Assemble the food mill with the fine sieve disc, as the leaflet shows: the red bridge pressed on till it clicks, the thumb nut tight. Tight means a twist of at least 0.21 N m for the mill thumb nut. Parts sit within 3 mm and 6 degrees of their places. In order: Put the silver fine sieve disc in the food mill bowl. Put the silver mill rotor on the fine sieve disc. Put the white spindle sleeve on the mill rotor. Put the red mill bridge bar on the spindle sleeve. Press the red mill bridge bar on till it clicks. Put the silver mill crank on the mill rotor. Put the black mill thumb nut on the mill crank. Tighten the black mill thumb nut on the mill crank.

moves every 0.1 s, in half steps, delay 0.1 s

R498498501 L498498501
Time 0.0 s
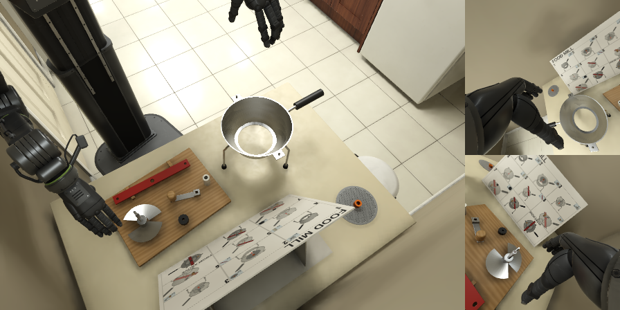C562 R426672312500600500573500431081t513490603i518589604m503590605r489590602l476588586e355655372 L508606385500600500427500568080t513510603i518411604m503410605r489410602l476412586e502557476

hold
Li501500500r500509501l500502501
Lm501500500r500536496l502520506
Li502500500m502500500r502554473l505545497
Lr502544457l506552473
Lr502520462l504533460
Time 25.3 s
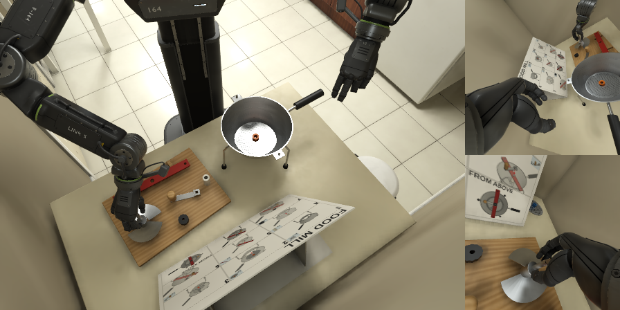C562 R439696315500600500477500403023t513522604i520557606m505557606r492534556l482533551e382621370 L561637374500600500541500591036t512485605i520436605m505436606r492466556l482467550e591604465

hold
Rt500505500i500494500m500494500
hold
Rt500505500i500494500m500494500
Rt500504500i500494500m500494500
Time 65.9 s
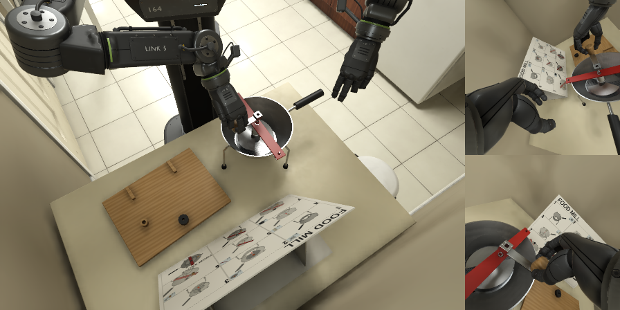C562 R501660365504600498556496417017t513524605i520553606m506553605r492535550l482534545e417594363 L561637374500600500541500591036t512485605i520436605m505436606r492466556l482467550e591604465

hold
R498500501505502497500
R498502501507504496500
hold
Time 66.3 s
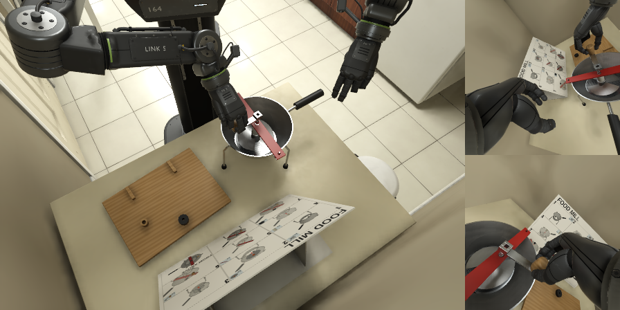C562 R501660365505600499555497417017t513523605i520553606m506553605r492535550l482534545e417595363 L561637374500600500541500591036t512485605i520436605m505436606r492466556l482467550e591604465

R498504501
R498510501
R498516501
R498514501
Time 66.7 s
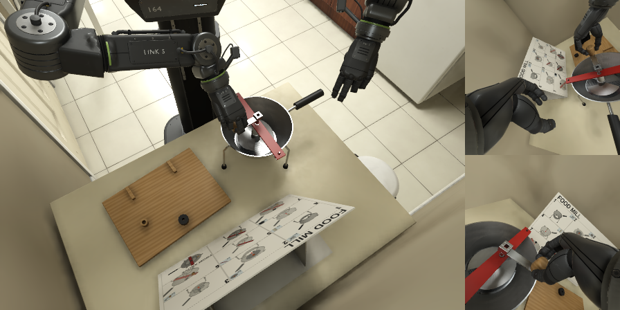C562 R502662365506600501554498416017t513523605i520553606m506553605r492535550l482534545e416596363 L561637374500600500541500591036t512485605i520436605m505436606r492466556l482467550e591604465

hold
hold
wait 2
R496504501502500501500
R494508498
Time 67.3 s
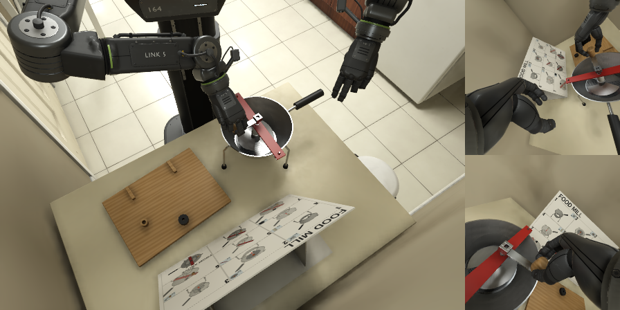C562 R502663365506600501554498416017t513523605i520553606m506553605r492535550l482534545e416597363 L561637374500600500541500591036t512485605i520436605m505436606r492466556l482467550e591604465

R494510498t501509498m499497499
R496508499
R498506501
R497504503
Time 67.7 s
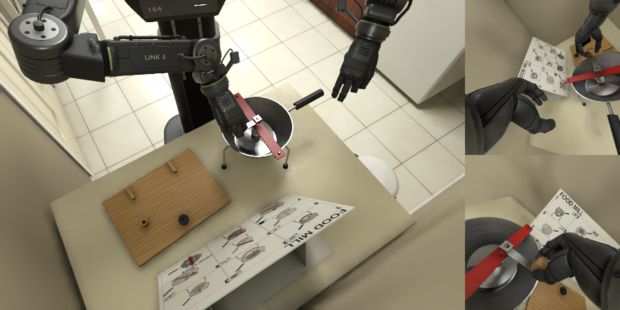C562 R501665364506600502554499416017t513524605i520553606m505553605r492535550l482534545e416598363 L561637374500600500541500591036t512485605i520436605m505436606r492466556l482467550e591604465

R499504504
R499504502
R499506502
R499508502
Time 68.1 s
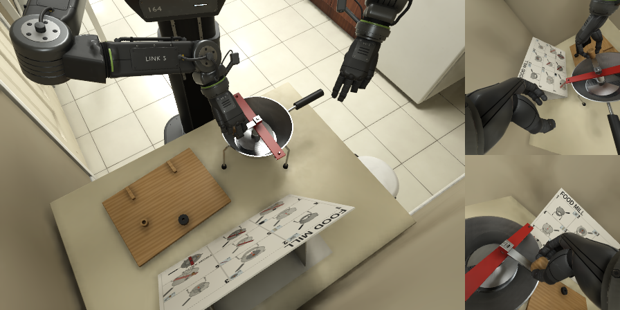C562 R501666364506600502554499416017t513524605i520553606m505553605r492535550l482534545e416599363 L561637374500600500541500591036t512485605i520436605m505436606r492466556l482467550e591604465

R499508504
R499508504
hold
hold
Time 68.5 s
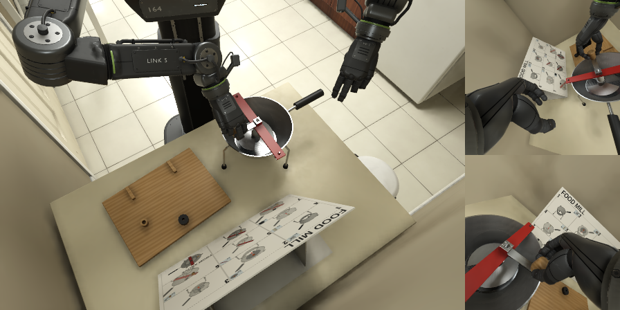C562 R501667365505600502554499416017t513524605i520553606m505553605r492535550l482534545e416600363 L561637374500600500541500591036t512485605i520436605m505436606r492466556l482467550e591604465

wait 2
Rt501504499i500498499m500498499
Rt499500500i500499500m500499500
R498496501t500499500i500501500m500501500
R498492501t500499500i500502500m500502500
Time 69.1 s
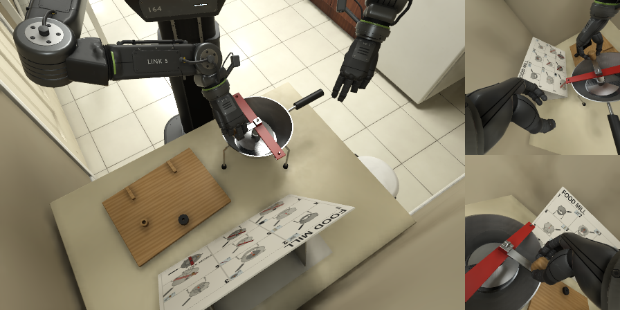C562 R502668365505600502554499416018t512522605i520553606m505554606r492535550l482534545e416600363 L561637374500600500541500591036t512485605i520436605m505436606r492466556l482467550e591604465

R498474501t500498500i500503500m500503500e499478502
R494460498t500497500i500503500m500503500 Le500500500
R481462480t500493500i500508500m500508500r500500502l500500501
R463480454499498502500t500493500i500509500m500508500r500499504
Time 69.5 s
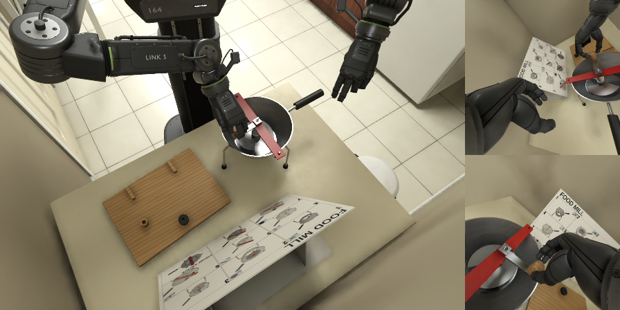C562 R501664364506600502554499416024t512520605i520556606m505557606r492535550l482534545e416598363 L561637374500600500541500591036t512485605i520436605m505436606r492466556l482467550e591605465

R447516431l500500501
R436546418499496504500t500498500l500500501
R431564412t500499500r500500502l500500501
R430572410497496503500t500500499l500500501
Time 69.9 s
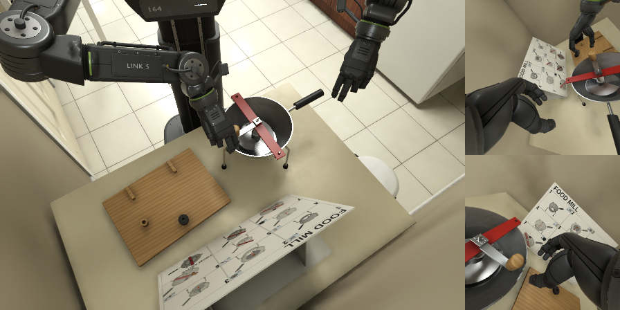C562 R494666354504600502555500417038t512514605i520565606m505564606r492534554l482534546e408597363 L561637374500600500541500591036t512485605i520436605m505436606r492466556l482467550e591604465

R429574412l500500501e447536504
R427576411497496503500l500500501e459532505
R427574411497496503500l500500501
R428574409497496503500l500500501
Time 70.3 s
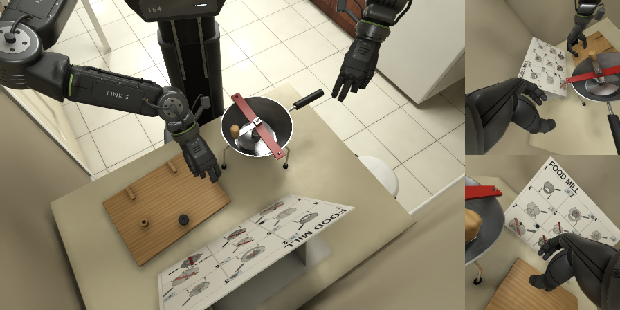C562 R483678339503600502557500418038t512514604i520565606m505565606r492534555l482534547e400603363 L561637374500600500541500591036t512485605i520436605m505436606r492466556l482467550e591605465

R428574409498496501500l501499502
R429574412498496501500l501499502
R435568420498496501500
R445558430
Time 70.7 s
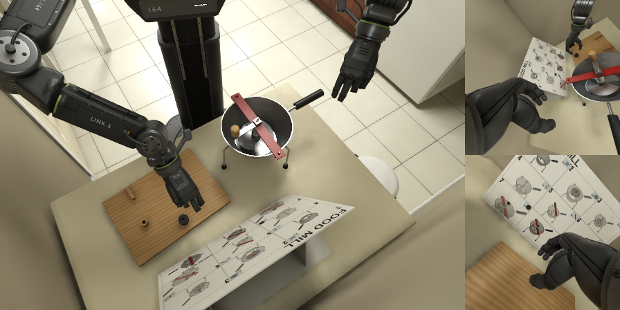C562 R471692323501600501559500420038t512514604i520565606m505565606r492534555l482533550e395609364 L561637374500600500541500591036t512485605i520436605m505436606r492466556l482467550e591604465

R464538452498498501500
R478518475
hold
hold
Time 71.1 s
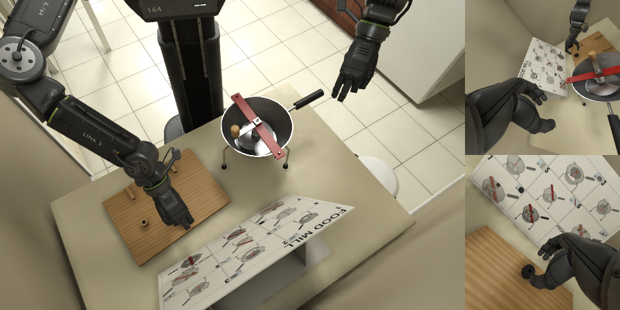C562 R466696317500600500560500420038t512514604i520565606m505565606r492534555l482533550e395612364 L561637374500600500541500591036t512485605i520436605m505436606r492466556l482467550e591604465

hold
hold
R498512501e509508498
R498528501e513516499
R498544501e514528502
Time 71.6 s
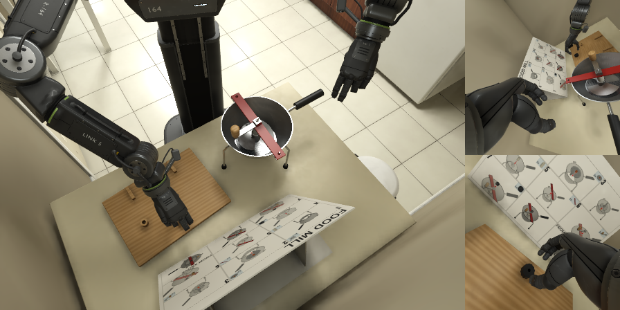C562 R466697317500600500560500420038t512514604i520565606m505565606r492534555l482533550e395612364 L561637374500600500541500591036t512485605i520436605m505436606r492466556l482467550e591604465

R498552501e518536503
R497548503
R497538503
hold
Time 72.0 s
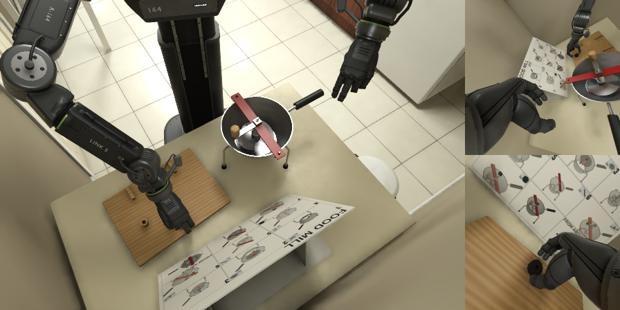C562 R466705317500600500560500420038t512514604i520565606m505565606r492534555l482533550e398617365 L561637374500600500541500591036t512485605i520436605m505436606r492466556l482467550e591605465

R498510501
hold
hold
hold
Rt500503500i500496500m500497500
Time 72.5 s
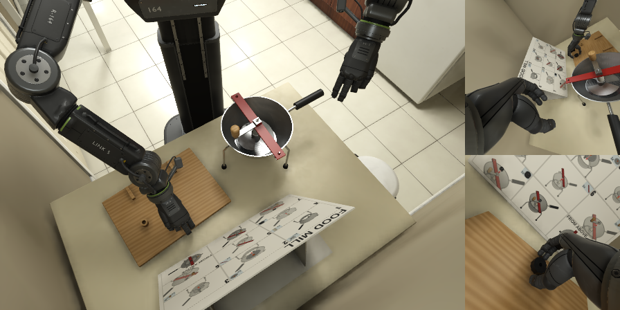C562 R466707317500600500560500420038t512514604i520565606m505565606r492534555l482533550e398619365 L561637374500600500541500591036t512485605i520436605m505436606r492466556l482467550e591604465

Rt500505500i500494500m500494500
Ri500494500
Rt500504500i500494500m500494500
Rt500504500i500494500m500494500
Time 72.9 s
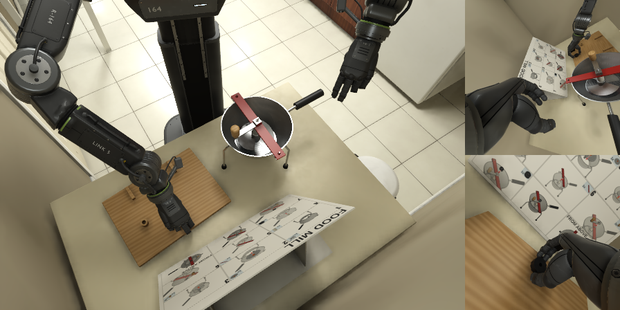C562 R466707317500600500560500420028t512518604i520559606m505559606r492534555l482533550e398619365 L561637374500600500541500591036t512485605i520436605m505436606r492466556l482467550e591604465

Rt500504500i500494500m500494500
Rt500499500i500498499m500494499
Rt501504499i499497499m500498499
Rt501509498i499496499m500498498r500500498l500500498
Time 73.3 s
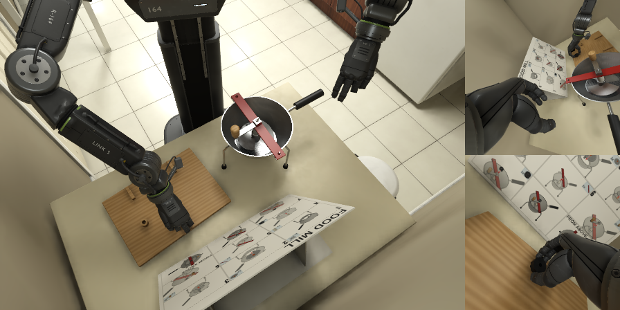C562 R466707317500600500560500420024t512518605i520555605m505554606r492534555l482533550e398619365 L561637374500600500541500591036t512485605i520436605m505436606r492466556l482467550e591604465

Rt501508499i500498500m500500499
R499496504t500507499i500497499m500498499r500500497
R499478504t500506499l500500498
R502456507i499496499r500500498
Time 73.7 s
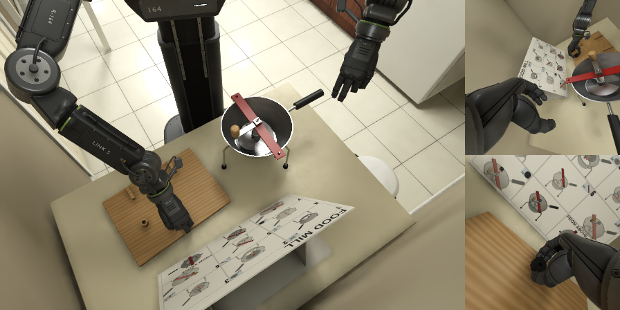C562 R466707317500600500560500420023t513520604i520555606m505555605r492534553l482533548e398619365 L561637374500600500541500591036t512485605i520436605m505436606r492466556l482467550e591604465

R515426521500498500500
R529404537500496500500e490436493
R545392554500494500500r500501499l500501499e493428494
R554390567500492500500t500507499m500497499e504428493
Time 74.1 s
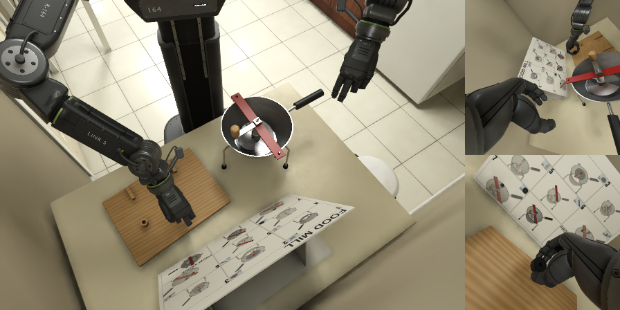C562 R470694321500600499561499421022t512520604i520555606m505555605r492534551l482533546e396610364 L561637374500600500541500591036t512485605i520436605m505436606r492466556l482467550e591605465

R561394573i500495499r500501498
R563396578502492501500t500508498m500496499l500501499
R567398581502492501500t501508498
R568402583502492501500r500501499l500501499
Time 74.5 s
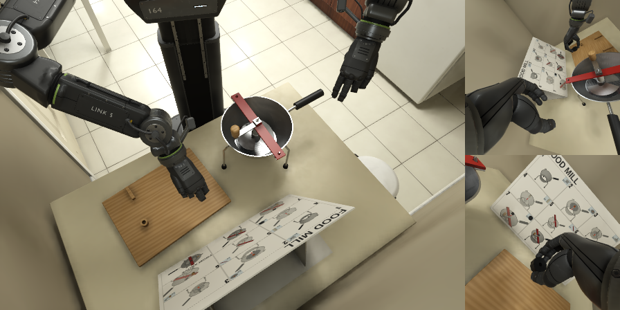C562 R479679331500600499564499423022t512520604i521555606m505555605r492535550l482534545e397603364 L561637374500600500541500591036t512485605i520436605m505436606r492466556l482467550e591605465

R573410589500492500500e546444498
R576420592500492500500e556448499
R581432597500492500500e568454500
R585448603502492501500
